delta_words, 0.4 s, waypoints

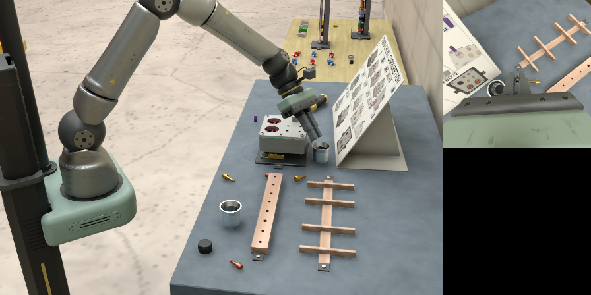R 225 632 1254, 43 77 -48, -69 -6 -72, 9. Base. Camera 746, -2 47 88, 100 4 0

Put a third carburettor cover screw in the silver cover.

R left 4 up 27 away 136 tipnear 13 cw 3 tipright 16 close 9 B500500500
